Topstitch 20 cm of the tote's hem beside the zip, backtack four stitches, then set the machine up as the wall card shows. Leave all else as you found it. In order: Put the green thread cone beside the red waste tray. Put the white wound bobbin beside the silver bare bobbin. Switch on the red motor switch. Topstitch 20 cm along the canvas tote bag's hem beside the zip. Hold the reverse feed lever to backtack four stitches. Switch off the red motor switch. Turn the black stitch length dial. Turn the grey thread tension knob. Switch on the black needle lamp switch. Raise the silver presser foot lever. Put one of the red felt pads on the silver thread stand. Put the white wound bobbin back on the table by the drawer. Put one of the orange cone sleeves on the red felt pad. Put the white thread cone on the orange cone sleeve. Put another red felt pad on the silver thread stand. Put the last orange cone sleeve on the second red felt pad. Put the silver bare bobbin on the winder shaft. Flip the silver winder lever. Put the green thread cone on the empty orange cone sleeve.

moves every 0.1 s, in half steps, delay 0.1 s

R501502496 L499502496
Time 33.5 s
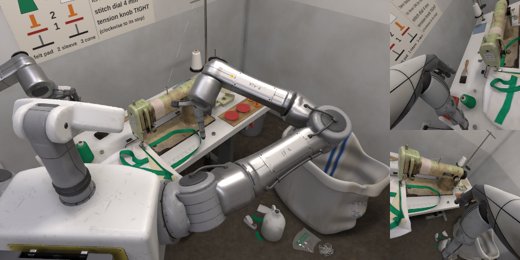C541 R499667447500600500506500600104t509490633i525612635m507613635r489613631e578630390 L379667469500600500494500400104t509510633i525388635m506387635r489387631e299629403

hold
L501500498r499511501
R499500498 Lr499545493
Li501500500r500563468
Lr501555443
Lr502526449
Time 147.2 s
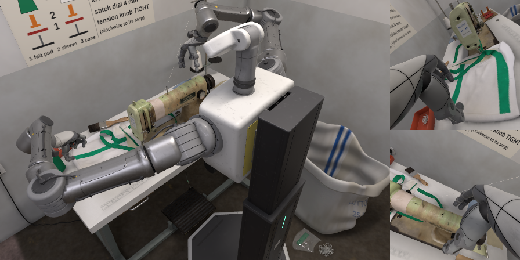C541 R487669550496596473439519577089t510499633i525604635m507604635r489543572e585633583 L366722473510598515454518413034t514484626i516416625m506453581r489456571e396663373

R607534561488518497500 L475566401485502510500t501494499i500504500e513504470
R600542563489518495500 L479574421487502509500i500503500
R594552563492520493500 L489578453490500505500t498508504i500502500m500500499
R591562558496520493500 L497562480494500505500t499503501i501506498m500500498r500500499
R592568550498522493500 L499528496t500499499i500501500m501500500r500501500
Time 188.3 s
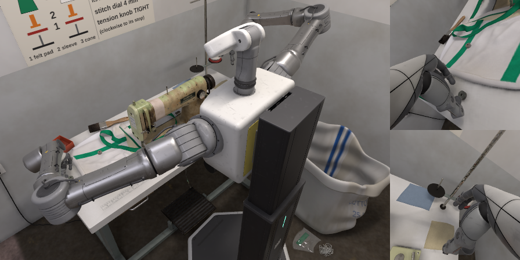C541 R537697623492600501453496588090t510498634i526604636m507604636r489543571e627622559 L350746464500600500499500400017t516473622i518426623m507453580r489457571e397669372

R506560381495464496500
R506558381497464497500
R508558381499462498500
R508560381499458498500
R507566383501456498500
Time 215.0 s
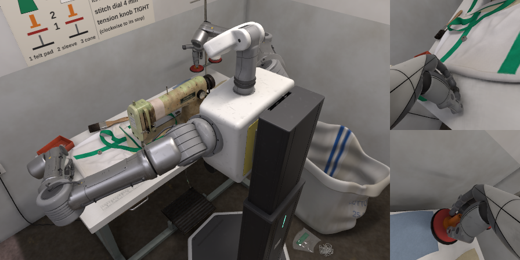C541 R496720651500600500495500600025t515530634i526571635m507572635r489543571e575660585 L350755464500600501500501400006t517465622i518433622m507452570r489455562e398674374

R509394492502500499500 L511422499499500498500
R535388466513498491500 L536402506498498487500t500497499
R563416441522496483500 L564406515497498474500t500496499
R582442428522496481500 L582410520497500468500t500496499
R590460422517496484500 L587414521496500465500t500496499
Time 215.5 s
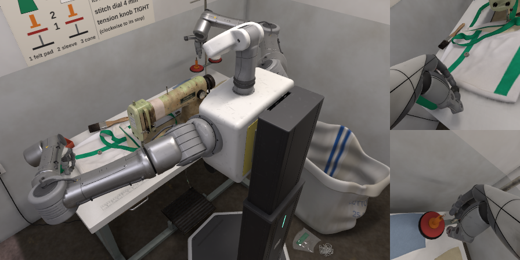C541 R500701647504600507494493600025t515530634i526571635m507572635r489543571e584648584 L356740465507600499500499400006t517465622i518432623m507452570r489455562e397664370

R594472421510496488500 L588416520494500465500t500496499i501504499e491462510
R596476420504498493500 L591418518489500466500
R599480419497498497500 L593420517486502469500
R599482419491498502500 L593420517483502472500
R600486421488496505500 L594422519479500473500
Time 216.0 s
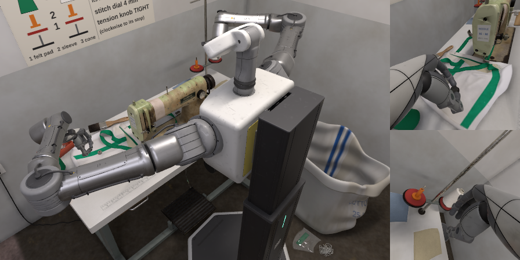C541 R528691625513597520489482598025t515530634i526571635m507572635r489543571e610634574 L383716470537592491499491400006t517465622i519432623m507452570r489455562e396654370

R602488424485496508500 L596424520476498476500
R603490426480498511500 L599426525473498479500
R600488429478498512500 L600428529472496483500
R586488442480498513500 L598432537467492490500
R565490455485500510500 L597436545466488496500e482466584
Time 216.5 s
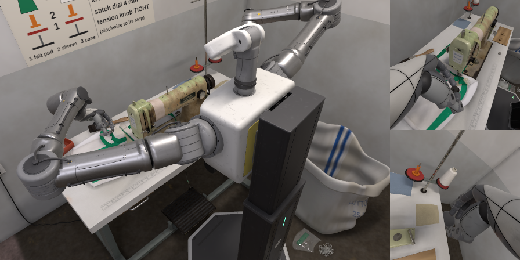C541 R552689606506599509488492599025t515530634i526571635m507572635r489543571e633610547 L407697475553581475498471404006t517465622i519432623m507452570r489455562e393647378

R537494473490500507500 L595442559468484503500
L592448571469480512500
L590456578474476517500
R502498501500500500500 L586460584481472523500
L583464585488470528500
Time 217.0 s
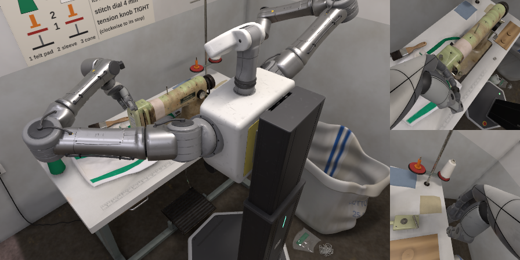C541 R563688598500600500487500599025t515530634i526571635m507572635r489543571e636600535 L435680492556573460516443420006t517465622i519432623m507452570r489455562e389638405

L581468586495470530500
L580472588503470534500
L580474590508470536500e551442623
L579478592515470536500e561442618
L573480584518472532500
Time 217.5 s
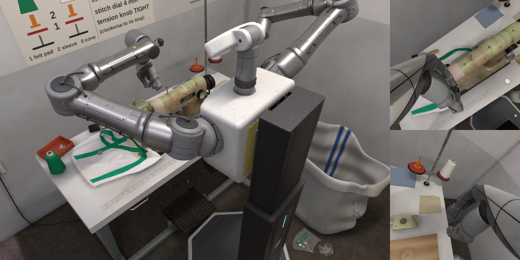C541 R563688598500600500487500599025t515530634i526571635m507572635r489543571e637600535 L456673517542586470553450432006t517465622i519432623m507452570r489455562e398623440

L546486551513484520500
hold
L497498497504498501500
Lt500498500i500503499m500500501r500500501
Lm500500502r500500502
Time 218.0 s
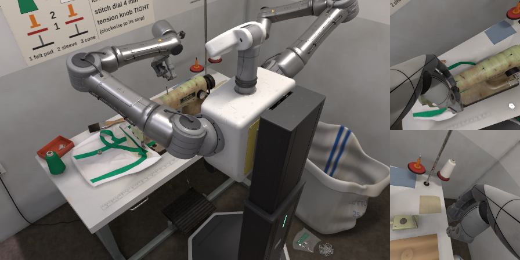C541 R563688598500600500487500599025t515530634i526571635m507572635r489543571e637600535 L466671530531593482569465436006t517465622i519432623m507452570r489455562e408616454

Lm500501503
Li500502499r500501502
R501500496
hold
hold
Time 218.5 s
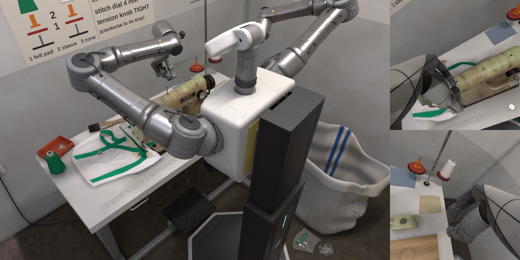C541 R563688598500600500487500599025t515530634i526571635m507572635r489543571e637600535 L466671530531594483569466436006t517465622i518432623m507453572r489455564e408616454

hold
hold
B500500497
B500500489
B501500477
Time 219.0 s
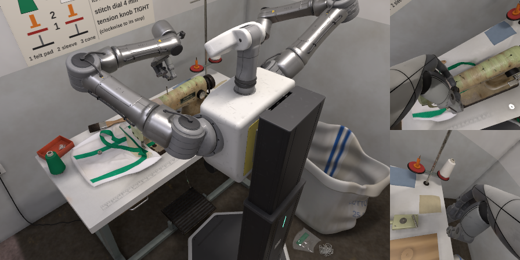C541 R563688598500600500487500599025t515530634i526571635m507572635r489543571e637600534 L466671530531594483569465436006t517465622i518432623m507453573r489456564e408616455

B501500465
B501500454
B502500445
B502500436
B502500430
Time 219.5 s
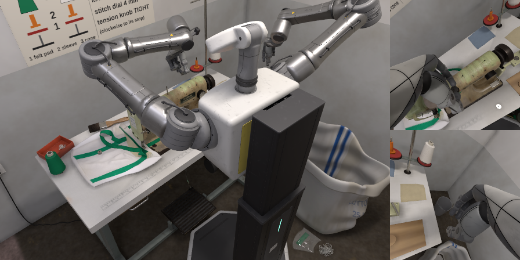C541 R587688593500600500502500600025t515530634i526571635m507572635r489543571e650600520 L481671541528594478559465427006t517465622i518432623m507453573r489456564e412616474

B502500425
B502500423
B502500423
B503500425
B503500428
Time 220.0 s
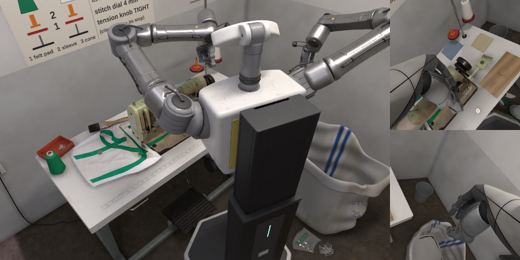C541 R633688573499600500532500595025t515530634i526571635m507572635r489543571e670600488 L516671555520594471534465412006t517465622i518432623m507453573r489456564e428616509

B502500434
B501500442
B501500451
B501500461
B501501473
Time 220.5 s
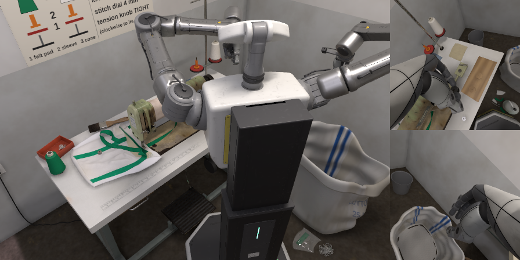C541 R661688550499600500552500585025t515530634i526571635m507572635r489543571e678600457 L543671559513594467514466407006t517465622i518432623m507453573r489456564e449616535

B500501486
hold
hold
hold
hold
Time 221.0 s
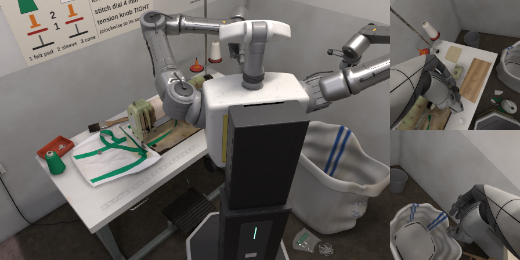C541 R665688546500600500555500583025t515530634i526571635m507572635r489543571e679600450 L547671559512594467510465407006t517465622i518432623m507453573r489456564e454616539

hold
hold
hold
L492536527502490509500
L486574554504480516500
L485592564505476518500
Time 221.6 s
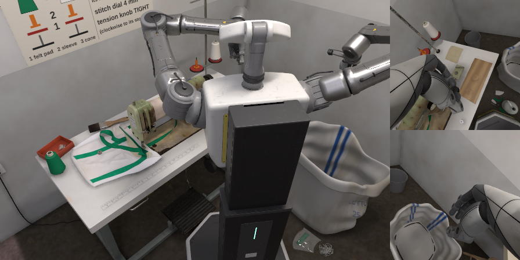C541 R665688545500600500555500583025t515530634i526571635m507572635r489543571e679600450 L547673561511594467514466407006t517465622i518432623m507453573r489456564e455617540

L482594561507474519500
L479594558510474515500t500497499i500503500m500500501
L477594556513476514500t500496499
L475594555517476513500i500504499m500499499r500499499e533550514
L475596555518474511500t500495499i501505498m500499498e534552512
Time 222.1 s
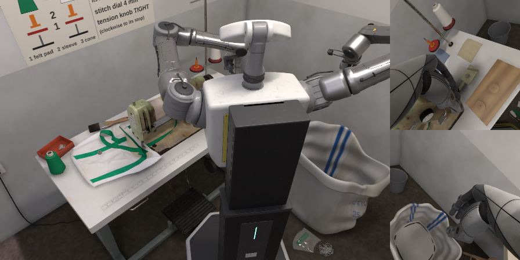C541 R665688546500600500555500583025t515530634i526571635m507572635r489543571e679600450 L542699578502597474539475411006t517465622i518432624m507453573r489456564e464630545

L476598553519474508500i501506498m500499497r500499498e528562510
L477598551521474506500e527570508
L476600547524472505500e530574505
L476600539524474503500e527574502
L482590526521480500500e521566498
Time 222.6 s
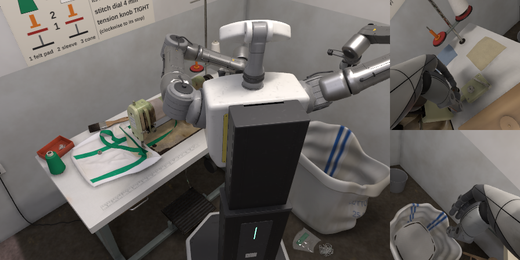C541 R665688546500600500555500583025t515530634i526571635m507572635r489543571e679600450 L536726594499599490561493421006t517465622i518433624m507452570r489454562e472646547

L488574513515486498500
L495544503509492498500
hold
Li500504498
Lt500497499i500503499m500500501r500500501
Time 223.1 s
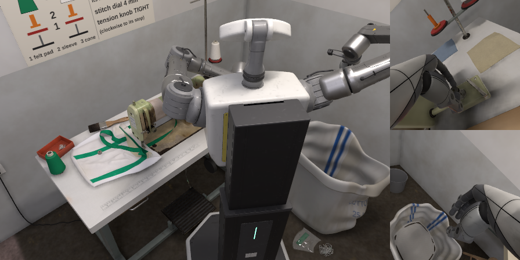C541 R665688546500600500555500583025t515530634i526571635m507572635r489543571e679599450 L534741598500600500570500429006t517465622i518433624m507452570r489455562e475657547

L496500499t500497499m500501502
L498506499t500497499r500501502
L499512502t500497499m500501502
L499512502
L498506499
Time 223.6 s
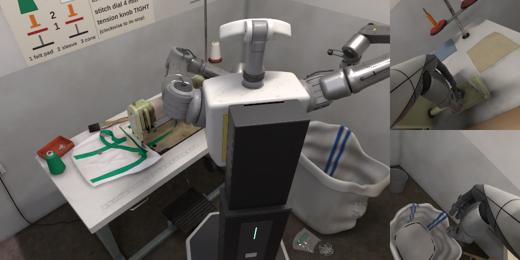C541 R665688546500600500555500583025t515530634i526571635m507572635r489543571e679599450 L534743599500600500570500429006t517465622i518433624m507453572r489455564e476658547

L497504497
L497504497
L499504498
L499506498
hold
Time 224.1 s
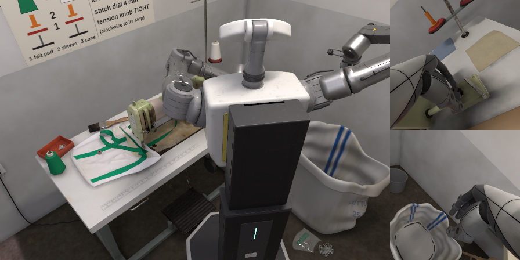C541 R665688546500600500555500583025t515530634i526571635m507572635r489543571e679599450 L533745599500600500570501429006t517465622i518433624m507453573r489455564e476660546

hold
hold
L499504498
L499510498t500498499i500503499r500500501
L499508498t500499500i500501500r500500501
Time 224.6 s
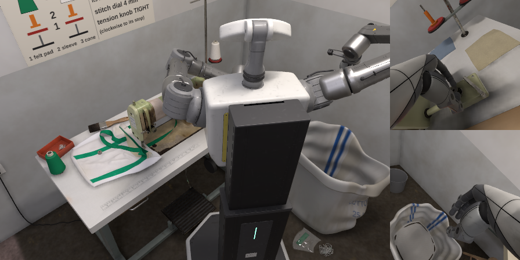C541 R665688546500600500555500583025t515530634i526571635m507572635r489543571e679599450 L533746599500600500570501429006t517465622i518433624m507453573r489455564e476661546

Lt500501500i500499500r500500499
Lr500500499
Lt500501500i500499500
Lt500501500i500499500
Lt499503500i499497500
